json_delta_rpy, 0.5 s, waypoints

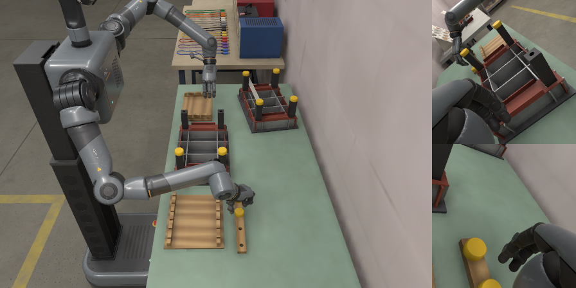R 584 -269 60, 0 1 -100, 76 65 1, 58, tips 17 9 124, 27 84 125, 6 84 125, -13 40 67. L 462 358 177, 1 0 -100, -1 100 -1, 44, tips 17 -16 124, 26 -77 124, 6 -77 125, -15 -77 121. Base. Camera 489 -1073 1044, 1 76 -64, 100 -2 -1

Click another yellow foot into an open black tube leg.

{"right": {"position": {"x": 2.4, "y": -1.5, "z": -3.1}, "rotation": {"roll": -0.2, "pitch": 0.2, "yaw": -0.9}, "grip": 0.56, "thumb": {"thumb_x": 0.0, "thumb_y": 3.0, "thumb_z": 0.0}, "index": {"index_x": 0.0, "index_y": -3.0, "index_z": 0.0}, "middle": {"middle_x": 0.0, "middle_y": -3.0, "middle_z": 0.0}, "ring": {"ring_x": 0.0, "ring_y": 0.0, "ring_z": 0.1}}, "left": {"position": {"x": -0.2, "y": 0.1, "z": 0.2}, "thumb": {"thumb_x": 0.0, "thumb_y": 0.1, "thumb_z": 0.0}, "index": {"index_x": 0.1, "index_y": 0.0, "index_z": 0.0}, "middle": {"middle_x": 0.0, "middle_y": -0.8, "middle_z": 0.0}, "ring": {"ring_x": 0.3, "ring_y": 0.6, "ring_z": -0.1}}}
